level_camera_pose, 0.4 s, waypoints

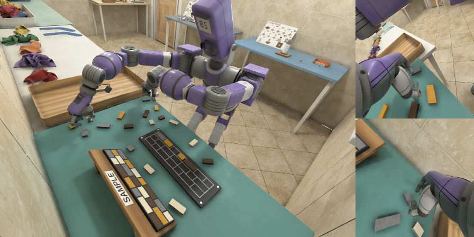R -356 552 571, 0 100 1, -55 0 -83, 15, tips 17 25 107, 18 68 108, 6 43 74, -10 41 66. L -95 556 816, 1 100 0, 52 0 -86, 15, tips 17 -26 106, 17 -68 108, 6 -43 74, -10 -40 66. Base. Camera 605, 7 64 76, 99 -10 0
R411638393500600501445500417015t500500500i500500500m500500500r500500500 L476639454501600500552500414015t500500500i500500500m500500500r500500500 B500500500

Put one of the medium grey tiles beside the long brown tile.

L468644466500600500541500409015m500500499
